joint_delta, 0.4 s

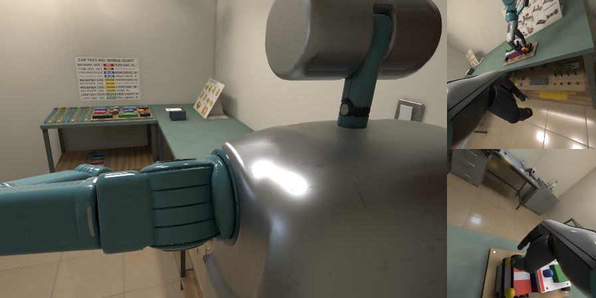R joints 54 5 -37 61 49 -68 -31, 581 -26 65, 0 0 -100, 51 86 0, 12, tips 15 28 124, 15 65 126, 6 43 74. L joints 69 74 -82 115 80 -40 -6, 435 276 108, 1 -1 -100, -70 71 -1, 11, tips 15 -29 124, 15 -64 125, 7 -44 74. Torso joints 363. Base. Camera -263 300 600, 88 -32 -35, -33 -94 4

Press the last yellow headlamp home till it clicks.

R494497500477503518482498t499503500i500500500m500500500 L501497501495504498497499t500500500i500500500 T499 B500500500
